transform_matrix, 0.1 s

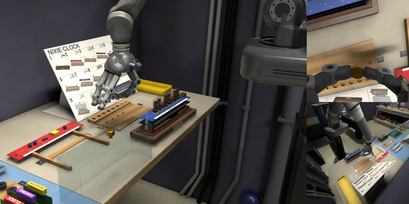R 579 26 111, -1 0 -100, 52 85 0, 19, tips 0 -23 157, 30 108 170, 0 19 159, -30 96 176. Base. Camera 136 1078 541, 27 -89 -36, -95 -30 3
matrix: -0.855 0.519 -0.009 0.579 0.519 0.855 0.002 0.026 0.009 -0.003 -1.000 0.111; gripper: 0.019; thumb: 0.000 -0.023 0.157; index: 0.030 0.108 0.170; middle: 0.000 0.019 0.159; ring: -0.030 0.096 0.176
base: 0.000 0.000 0.000

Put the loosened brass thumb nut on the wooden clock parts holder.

matrix: -0.922 0.387 0.003 0.619 0.387 0.922 -0.003 0.001 -0.004 -0.002 -1.000 0.093; gripper: 0.004; thumb: 0.000 -0.019 0.156; index: 0.030 0.108 0.171; middle: 0.000 0.012 0.156
